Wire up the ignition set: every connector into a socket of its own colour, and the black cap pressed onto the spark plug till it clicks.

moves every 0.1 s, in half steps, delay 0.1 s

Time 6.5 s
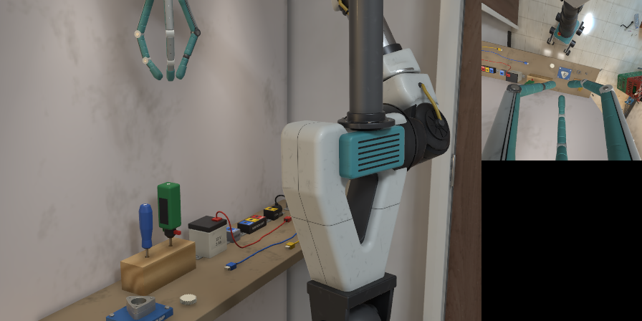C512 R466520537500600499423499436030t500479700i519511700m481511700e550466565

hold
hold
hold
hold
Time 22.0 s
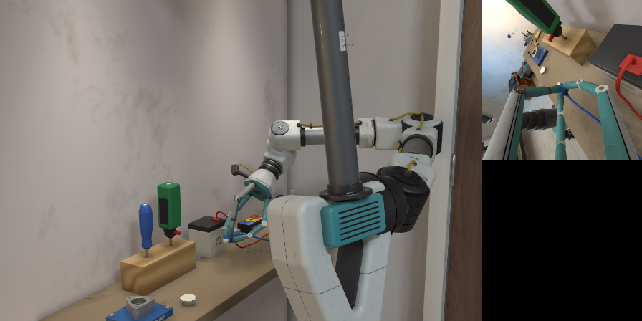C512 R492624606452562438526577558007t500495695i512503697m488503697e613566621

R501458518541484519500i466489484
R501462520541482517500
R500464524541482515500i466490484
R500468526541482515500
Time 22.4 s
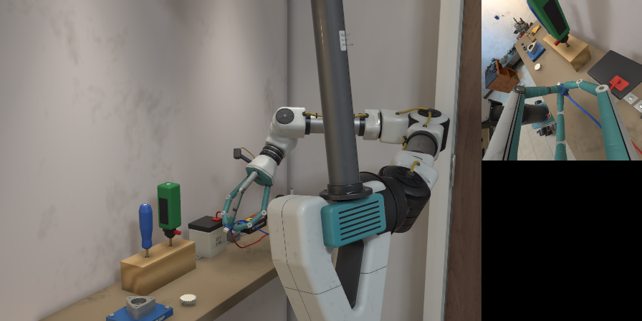C512 R492618611450570449512564576007t500495695i512503697m488504697e615563620

R500472530541482515500m534490484
R502476530539480513500
R502480532539480513500
R501484534541480511500
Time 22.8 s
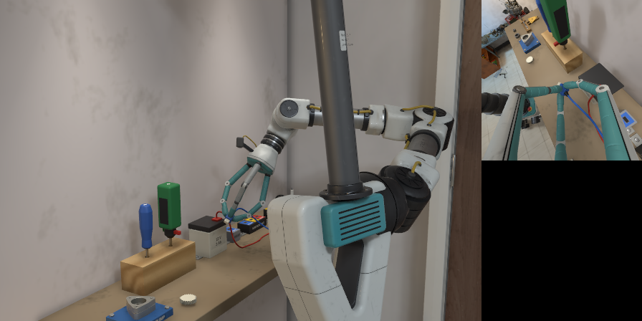C512 R492615617449576461498545589007t500495694i512503697m488504697e617562619

R501488536541480511500t500509497i465490484m535490484e508496495
R501490536541478509500
R501492536541478509500
R501496534542478507500
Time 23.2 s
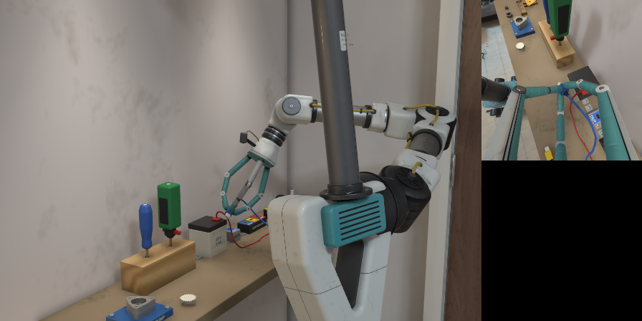C512 R492613625448582474483519597007t500495695i512503697m488504697e618561618

R501496536542478507500m535490483
R501496536542478505500
R501496536542478505500i465490483
R501496534542478503500t500509497
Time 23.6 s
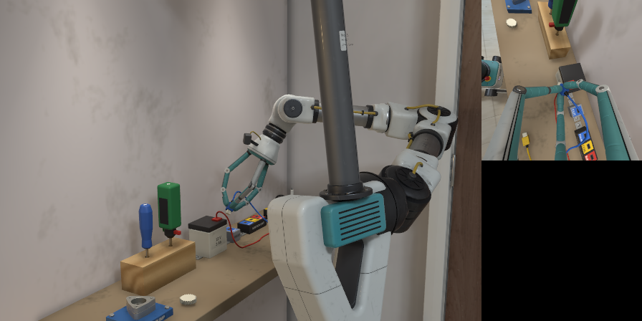C512 R492613631448584486471499596007t500495695i512503697m488504697e619562618

R501496536542478503500
R501498536540478501500m536490483
R501500536540478501500i464490483
R501502534540478499500t500508497e508504497
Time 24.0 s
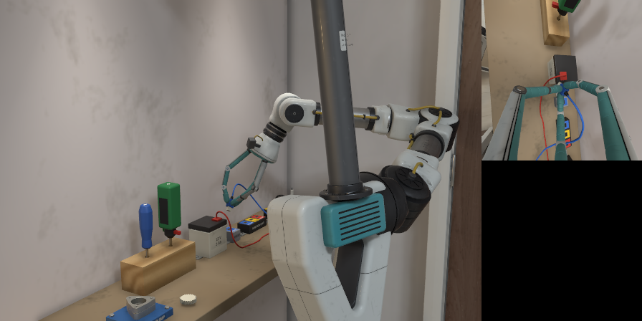C512 R493613639447585499460476588007t500495695i512503697m488504697e619563618

R501504534542478497500e506500496
R501504534542478497500e504506498
R500510532542476495500e508510499
R500516532540478495500
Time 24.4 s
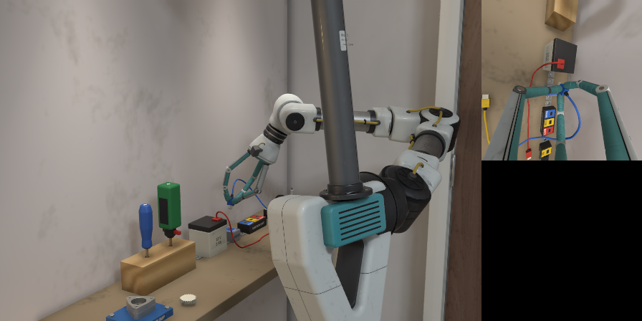C512 R493614646448584512449457575007t500495695i512503697m488504697e620563617

R498524526540478495500
R497530520541478493500
R495538512539480493500
R496544506535482493500
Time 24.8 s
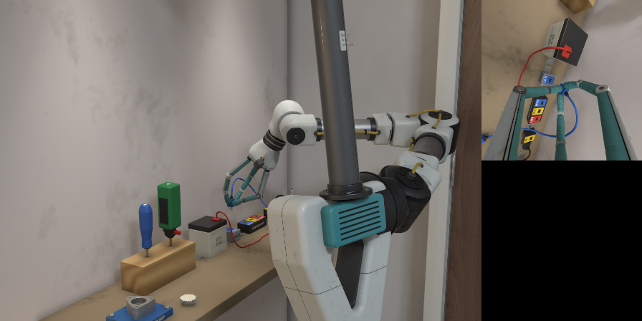C512 R493618652448582524438444556007t500495695i512503697m488504697e620566618

R494550502524488496500t500507498i464491483
R494550500
R496544500
R498526498502498500500m537490482
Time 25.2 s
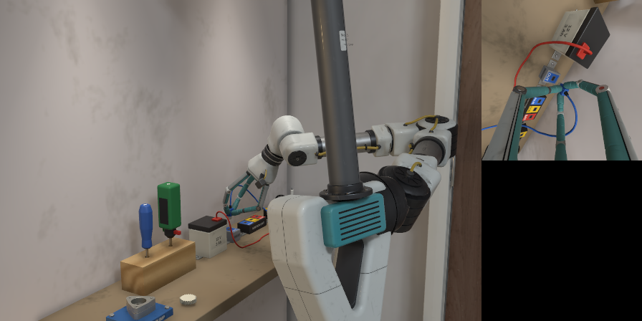C512 R492627653448580532433440544008t500495695i512504697m488504697e620569619

hold
Rm536491483
hold
hold
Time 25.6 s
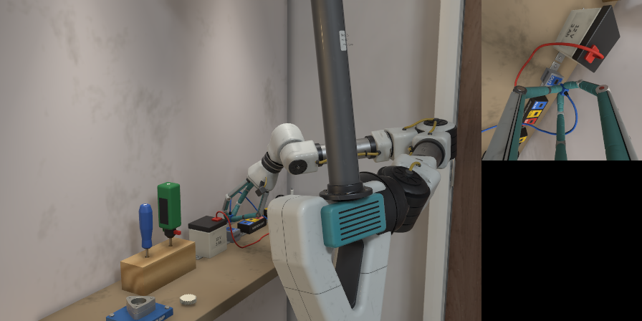C512 R492629653448579532433439543008t500495696i512504697m488504697e620570619

hold
Ri463491483
R498496498
Ri464491483
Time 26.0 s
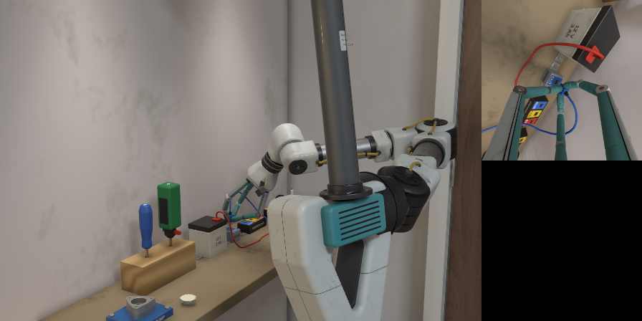C512 R492629653448579532433439543008t500495695i512504697m488504697e620570619

Rt500507498
Rm537491483
hold
hold
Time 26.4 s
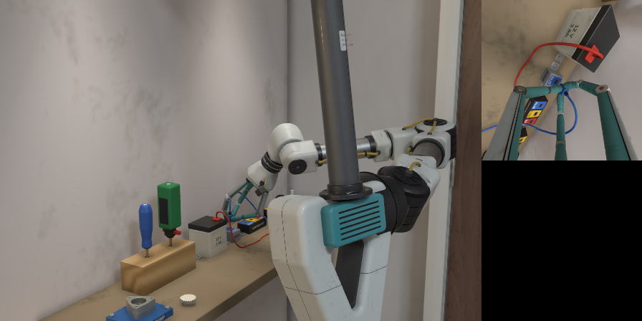C512 R492629653448579532433439543008t500495696i512504697m488504697e620570619

R500504496499502492500t500506497
R500510496497502486500i464492483
R498512496497502486500
R498510496t500506498e487488507
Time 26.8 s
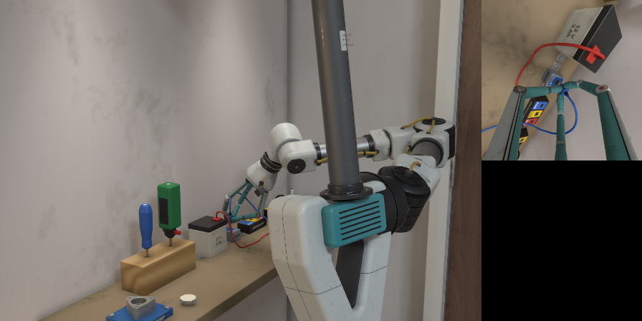C512 R492631653452582531431443544008t500495695i512504697m488504697e617568620

R500506498
R500504498
R496502500
Rm536492483
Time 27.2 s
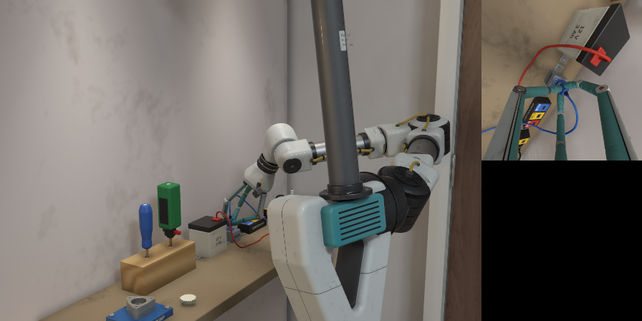C512 R492632653454583531430445544008t500495695i512504697m488504697e616567620

R494502500
R494502502t500505498
hold
R498502498t500505499
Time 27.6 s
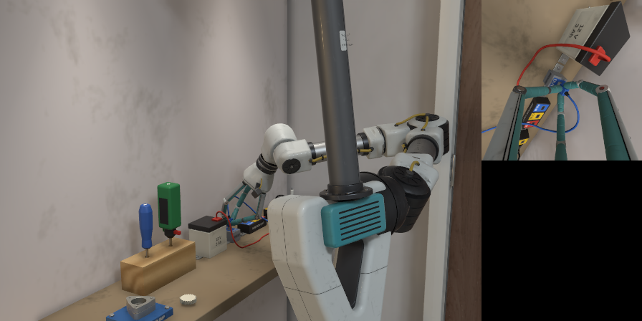C512 R491632654454583531430445544008t500495695i512504697m488504697e615567621

R502502494
R504506494
R502508494
R502510496i464492483
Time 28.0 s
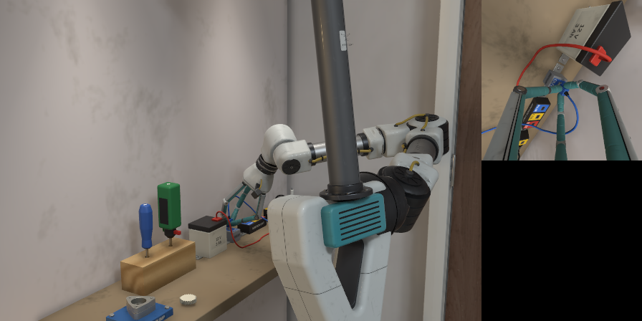C512 R492633653454583531430444544007t500495695i512504697m488504697e616567620

R500512496
R500512496
R500512496t500504499
hold
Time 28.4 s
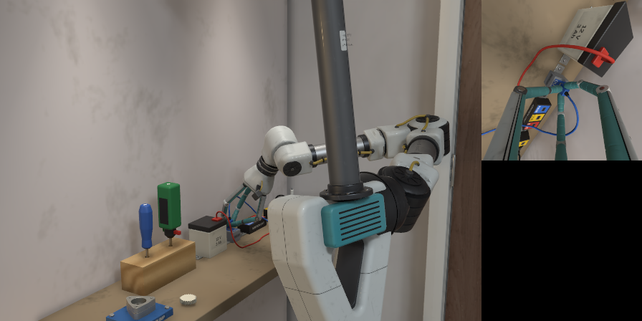C512 R492634653454583531430444544007t500496695i512505697m488505697e616568620

Rt500503499
Ri464492483m537491483
hold
hold
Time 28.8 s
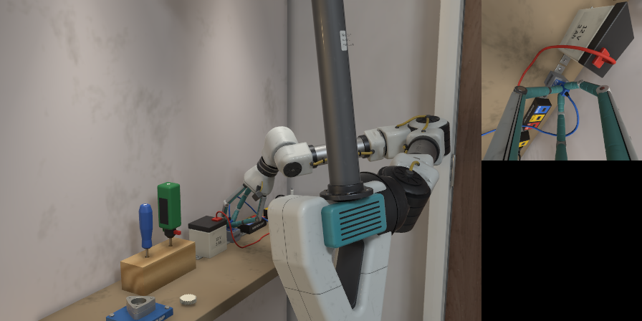C512 R492634653454583531430444544007t500496695i512505697m488505697e616568620

R498504496
R498500496t500502500i474490489m526490489
Rt500501500i490498497m510498497
R498500496t500500499i500501500m500501500
Rt500499500i501501500m499501500
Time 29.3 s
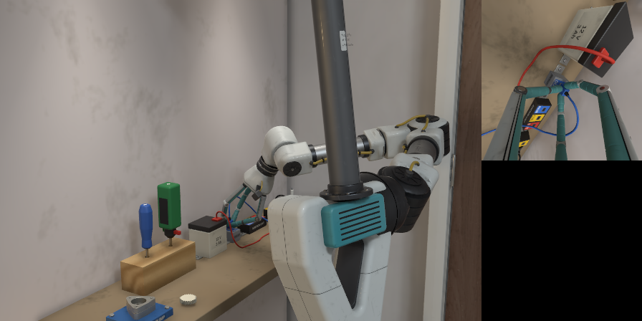C512 R492634653454583531430444544010t500495695i514506698m486506698e616568621

Rt500498500i501501500m499501500
Rt500497501i501501500m499501500
Ri501501500
Rt500499500
R498496498500500498500i499500500
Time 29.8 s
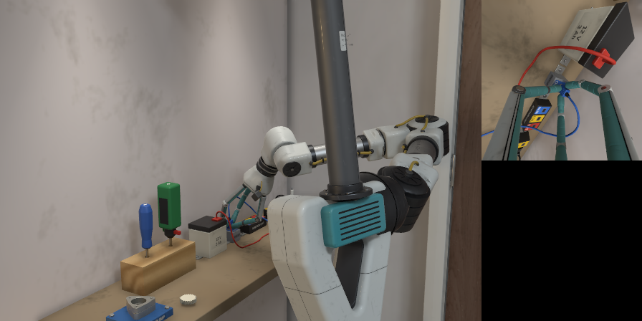C512 R492634653454583531430445544015t500492696i515507698m484507698e616568621

R496490502493500489500
R490480503486500479500
R486474505478500470500
R484470505476500466500e412436518
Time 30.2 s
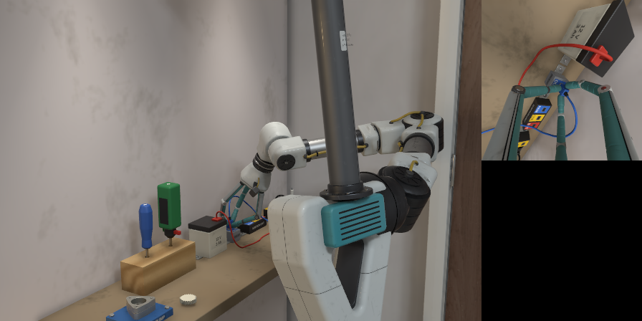C512 R491633654462589525425454548015t500492696i514507698m484507698e609563623

R486470505477502464500
R486470505477502464500
R486472505477502464500
R484474505476500466500m502499500
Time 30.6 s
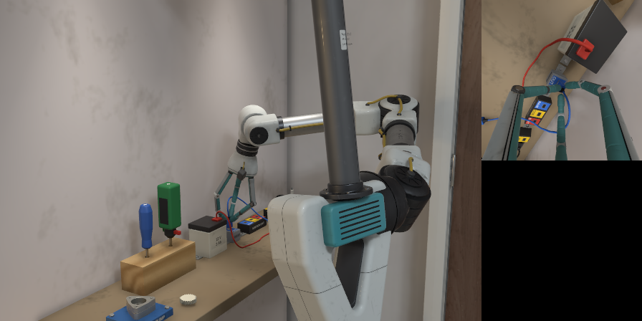C512 R490629654481597512418477553014t500492696i514507698m484507698e594553625

R488480501484500477500t500494502i501501501m500501501
Rt500491503i502502501m499502501
Rt500491503i502502501
Rt500498502i499500501m502500501
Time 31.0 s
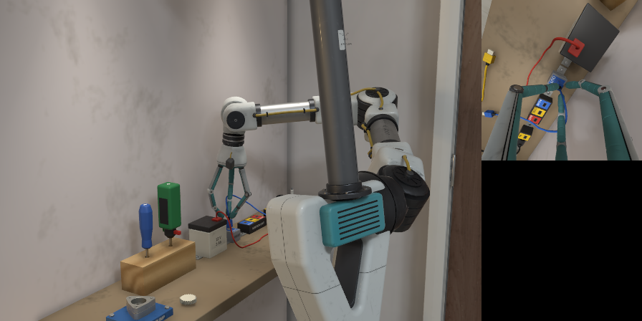C512 R489627654491599505417490554022t500484698i516508699m484508699e585550625

Rt500502501i497499501m503499501
Rt500504500i496498500m504498500
Rt500505500i495498500m505497500
Rt500505500i495497500m505498500
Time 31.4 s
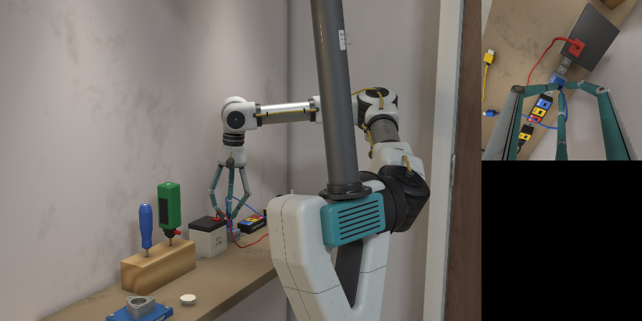C512 R489627654491599505417489554013t500487699i512507699m488506700e585550625

Rt500504500m505498500
Rt500505500i496497500m505497500
Rt500504500i495497500m505497500
Rt500504500m505497500
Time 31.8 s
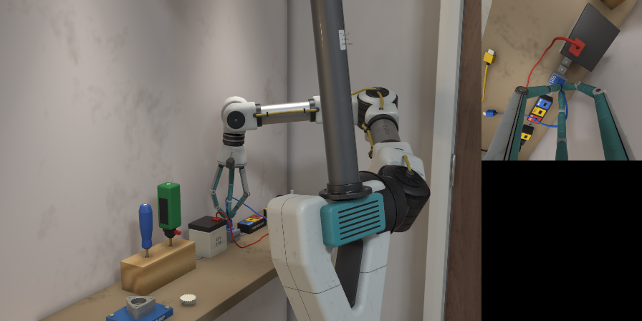C512 R489627654491599505417489554002t500492700i506503700m493504700e585550625

Rt500505500i495497500m506496499
Rt500506500i494497500m507496499
Rt500507499m503498498
Rt500509496i490494495m511493495
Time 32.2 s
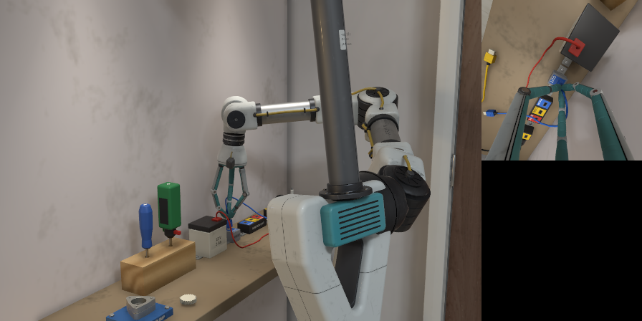C512 R489626654491599505417489554001t500494701i505503702m493505702e585550625

Rt500520492i476486488m525485488
Rt500529486i465479479m536478479
Rt500531485i463479477m539477477
R500500498
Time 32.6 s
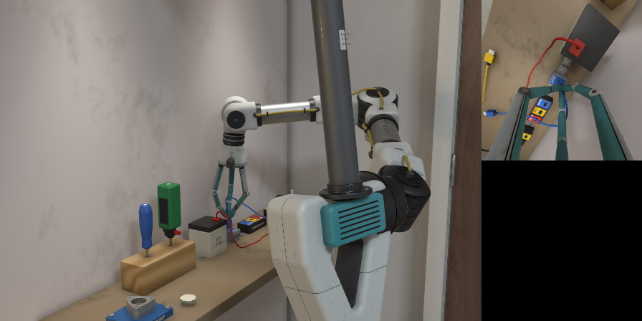C512 R489627654491599505417489554000t500494700i503502700m494505700e585550625

R502506496
R504512494i466479479
R504516494
R504522494
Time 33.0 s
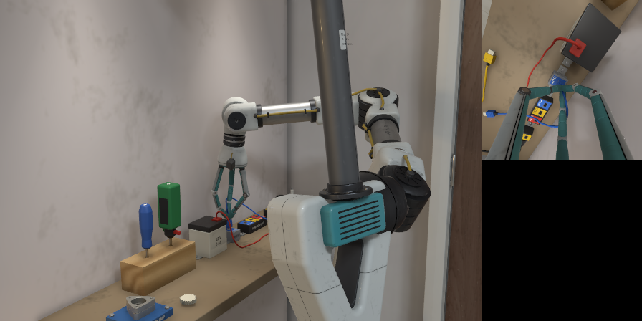C512 R490628654490599506417489554000t500495700i502502700m496505700e585551625

R502526496
R502530496
R502532498
R502532496m536476479
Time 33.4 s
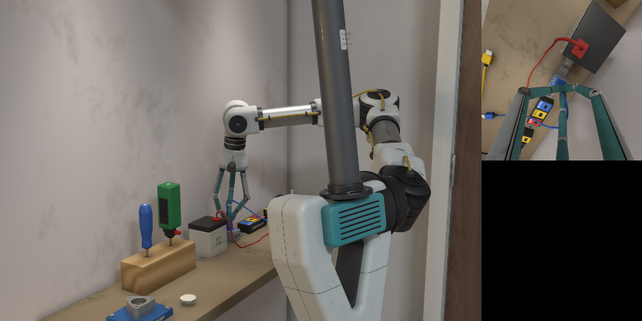C512 R490629654490599506417488554000t500496699i502503700m496505700e586552626

R500532496498500498500
Re496504502
hold
hold
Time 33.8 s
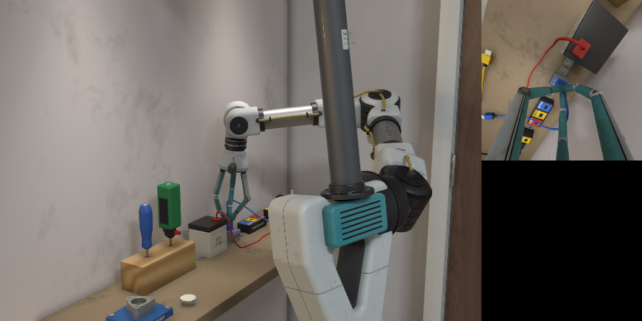C512 R490630654490599507417488554000t500496699i502503700m496506700e585552626

hold
hold
R498512496t500525488i469481481m532478481
R498496496t500515494i482488490m519485490
R498478494t500497499i502500498m500497498
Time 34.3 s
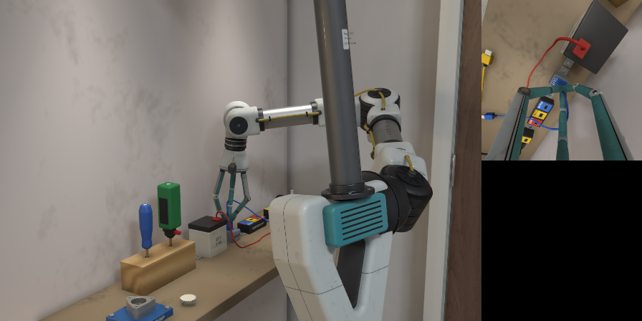C512 R490630654490599506417489554000t500496699i502503699m496506700e585551625

R501460492t500496501i504501500m497498500
R505436488t500490501i509505500m492501500
R515414485500498498500t500487501i513507501m488505500
R536412477501490490500t500488500i512507500m486507498e515468485
